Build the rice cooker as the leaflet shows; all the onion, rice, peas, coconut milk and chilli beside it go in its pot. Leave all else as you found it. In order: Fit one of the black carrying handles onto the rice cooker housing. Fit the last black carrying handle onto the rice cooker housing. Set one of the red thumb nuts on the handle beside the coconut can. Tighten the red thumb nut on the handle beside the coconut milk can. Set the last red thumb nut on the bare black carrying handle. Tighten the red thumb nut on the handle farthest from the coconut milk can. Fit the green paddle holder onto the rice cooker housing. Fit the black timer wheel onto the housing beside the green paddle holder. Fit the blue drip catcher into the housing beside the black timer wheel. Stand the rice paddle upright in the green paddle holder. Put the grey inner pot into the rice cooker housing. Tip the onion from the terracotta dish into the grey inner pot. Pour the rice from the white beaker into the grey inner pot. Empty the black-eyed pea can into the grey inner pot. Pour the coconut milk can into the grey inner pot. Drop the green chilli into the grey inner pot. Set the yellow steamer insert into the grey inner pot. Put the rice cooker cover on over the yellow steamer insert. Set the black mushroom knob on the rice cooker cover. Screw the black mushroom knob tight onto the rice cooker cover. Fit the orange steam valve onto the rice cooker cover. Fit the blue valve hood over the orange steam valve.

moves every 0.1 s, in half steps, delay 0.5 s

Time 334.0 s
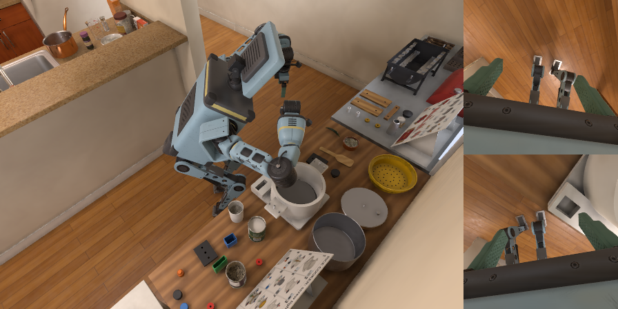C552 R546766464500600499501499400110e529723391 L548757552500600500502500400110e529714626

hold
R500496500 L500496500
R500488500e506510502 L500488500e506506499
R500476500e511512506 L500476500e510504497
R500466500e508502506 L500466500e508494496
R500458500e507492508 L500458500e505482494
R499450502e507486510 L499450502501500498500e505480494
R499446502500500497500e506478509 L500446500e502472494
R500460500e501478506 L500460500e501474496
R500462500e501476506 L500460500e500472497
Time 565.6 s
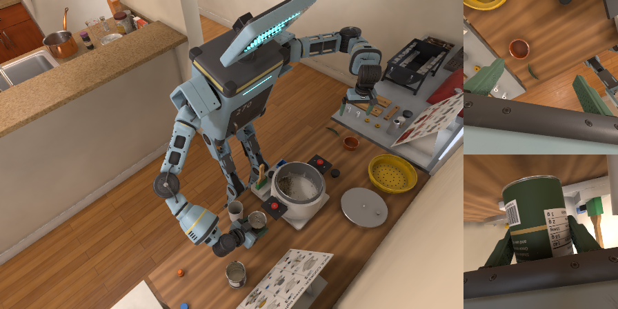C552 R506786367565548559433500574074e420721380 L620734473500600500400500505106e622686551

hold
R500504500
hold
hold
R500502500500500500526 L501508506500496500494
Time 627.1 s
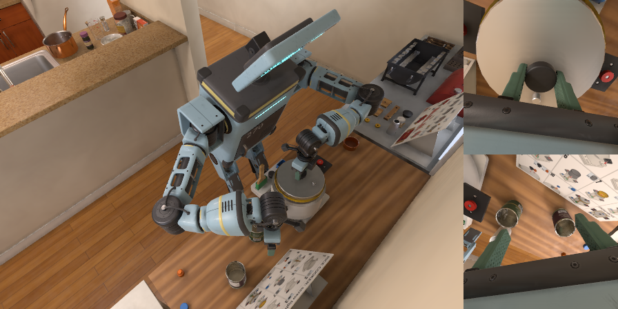C552 R512734331501600500495500400100e437695337 L552754407500600500580500561042e616691450

L500500500500604500500
L500500500500598500511
L500500500500560500500
L500500500500522500500
hold
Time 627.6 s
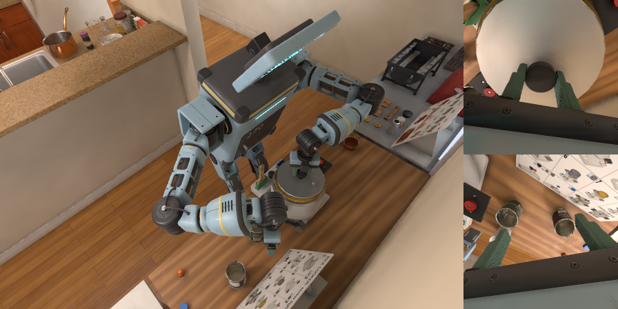C552 R512734331501600500495500400100e437695336 L552754407500600500598500479042e616690450

hold
hold
hold
L500500500500458500500
L500500500500414500500e500500500
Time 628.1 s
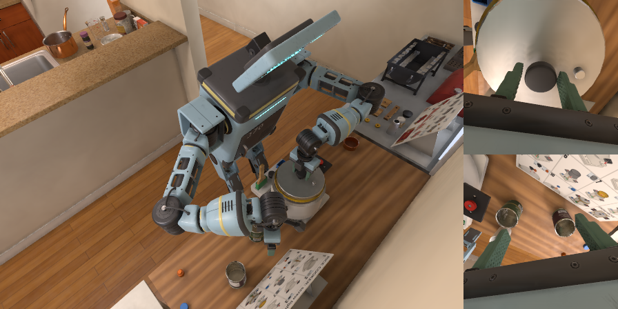C552 R512734331501600500495500400100e437695336 L552754407499600500571500430053e616689450

L500500500500398500500
L500500500500398500500
L500500500500398500500
L500500500500396500500e500502500
L500500500500396500500
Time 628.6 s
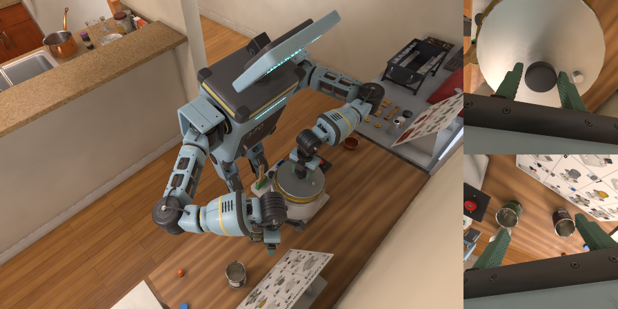C552 R512734331501600500495500400100e437695336 L552754407499600500589500455053e616690450

L500500500500396500500
L500500500500396500500
L500500500500396500500
L500500500500396500500e500502500
L500500500500396500500
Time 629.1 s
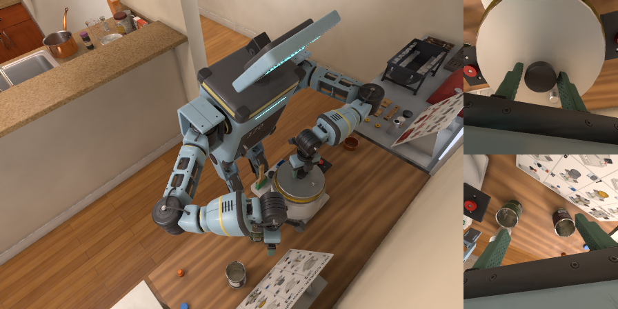C552 R512734331501600500495500400100e437695336 L552754407500600500588500547053e616691450

L500500500500398500500
L500500500500398500500
L500500500500396500500
L500502500500396500500e500504500
L500502500500396500500
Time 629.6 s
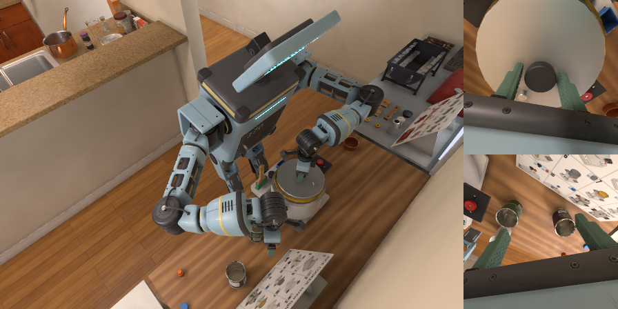C552 R512734331501600500495500400100e437695336 L552754407500600500511500599053e616693450

L500500500500398500500
L500500500500398500500
L500500500500396500500e500506503
L500500500500396500500
L500500500500398500500
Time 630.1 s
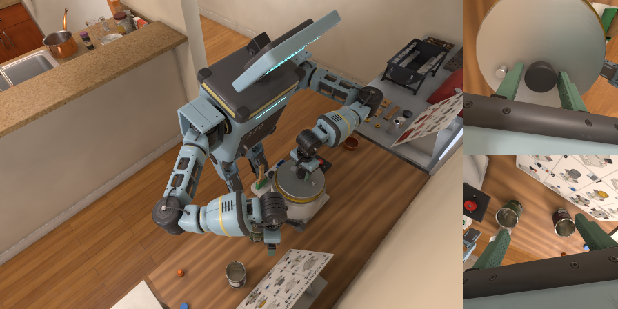C552 R512734331501600500495500400100e437695336 L552754407500600500431500573053e616694451

L499500502500396500500
L500500500499396502500e502506501
L500500500499396502500
L500500500500398500500
L500500500500396500500
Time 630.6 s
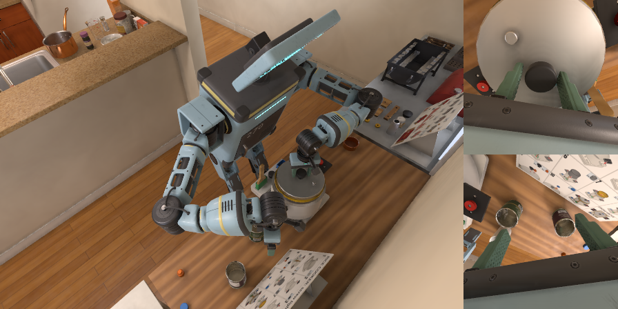C552 R512734331501600500495500400100e437695337 L552754407500600500401500486053e616696451

L500500500502404501500
L500500500500440500500
L500500500500478500500
hold
L500500500500500500460
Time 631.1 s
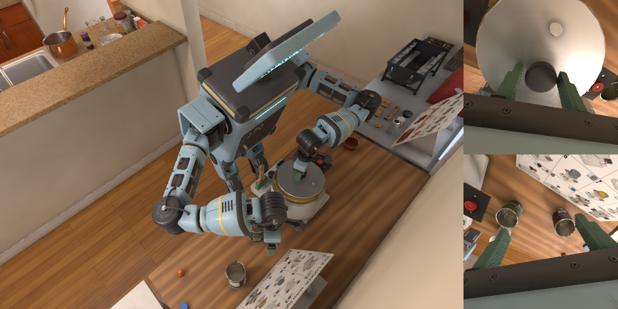C552 R512734331501600500495500400100e437695336 L552754407499600500464499407053e616700451

L500500500500500500460
L500500500500500500460
L500500500500500500490
L500500500500508500490
L500500500500544500490e500488500
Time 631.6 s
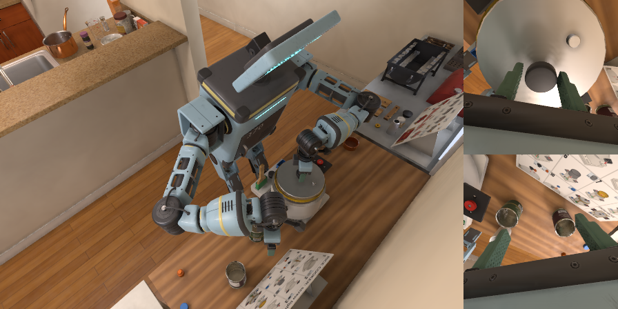C552 R512734331501600500495500400100e437695336 L551754407499600500490500400053e616701452

L500500500500582500500
L500500500500600500500
L500500500500602500500
L500500500500602500500e501486498
L500500500500604500500
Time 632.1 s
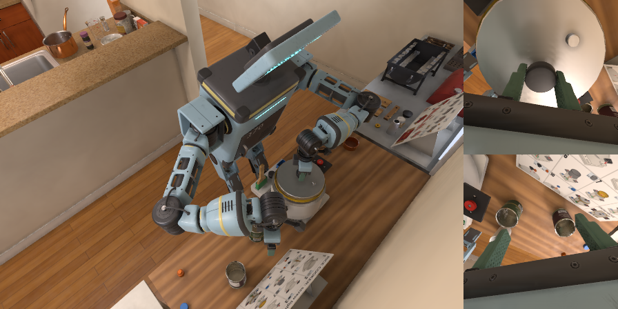C552 R512734331501600500495500400100e437695336 L551754407499600500477500403042e616700451

L500500500500604500500
L500500500500604500500
L500500500500604500500e501488498
L500500500500604500500
L500500500500604500500
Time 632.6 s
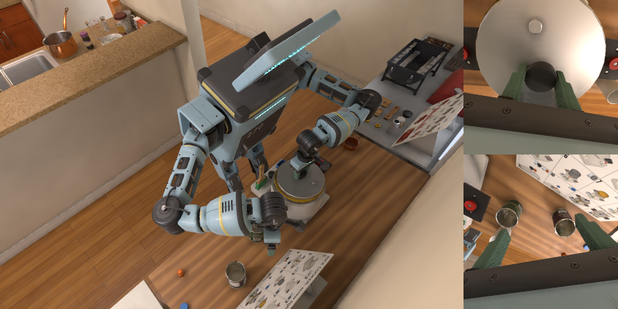C552 R512734331501600500495500400100e437695336 L552754407499600500408499461042e616697451

L500500500500604500500
L500500500500604500500e501488498
L500500500500602500500
L500500500500604500500
L500500500500604500500
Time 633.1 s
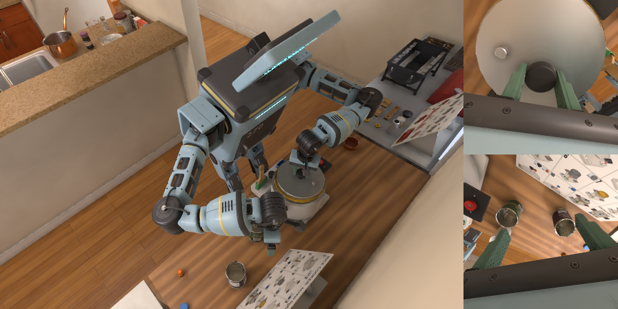C552 R512734331501600500495500400100e437695336 L552754407500600500411499545042e616695451

L500500500500602500500e500488500
L500500500500602500500
L500500500500604500500
L500500500500604500500
L500500500500604500500e500490500
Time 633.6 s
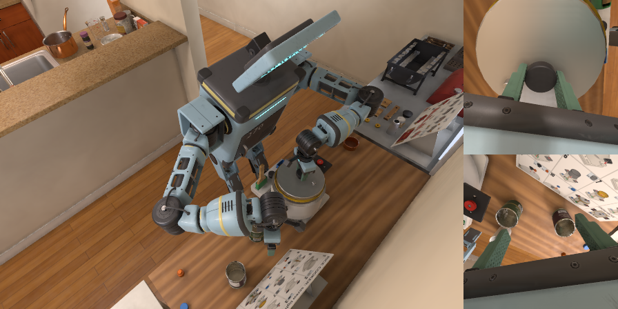C552 R512734331501600500495500400100e437695336 L552754407500600500487500599042e616694450

L500500500500602500500
L500500500500602500500
L500500500500604500500
L500500500500604500500e500492500
L500500500500604500500
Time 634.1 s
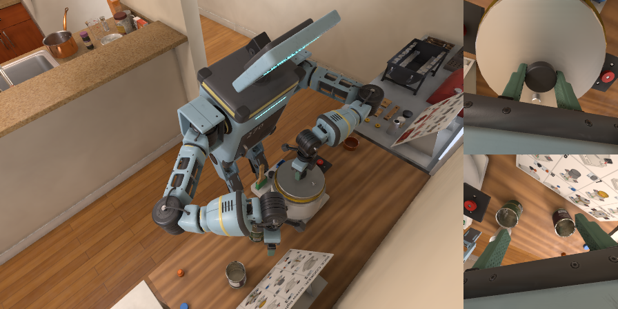C552 R512734331501600500495500400100e437695336 L552754407500600500574500568042e616692450

L500500500500602500500
L500500500500596500500
L500500500500560500500
L500500500500522500500
hold
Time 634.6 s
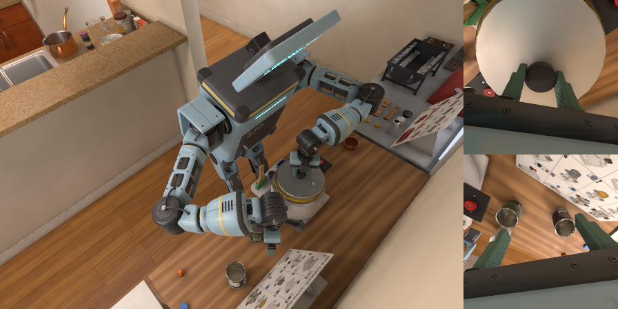C552 R512734331501600500495500400100e437695336 L552754407499600500595500469042e616690450

hold
hold
hold
hold
hold
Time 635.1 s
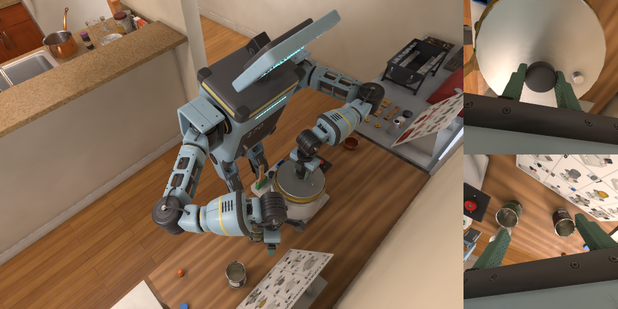C552 R512734331501600500495500400100e437695336 L552754407499600500572500430042e616690450

hold
hold
R490504500500500500492 L500502500500500500514
R477510497 L500500500
R454522495500498500492 L500492500
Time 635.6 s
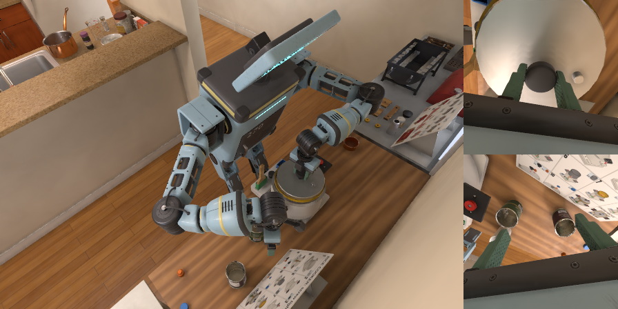C552 R512734331501600500495500400100e437695336 L552754407499600500572500430042e616690450

R434532495500498500492 L500478500e500480500
R418538493500498500492 L500456500500498500500
R406542492500498500492 L506440502500492500500
R402546491500498500492 L521446508500470500500
R400546492500498500492 L536460515500448500500
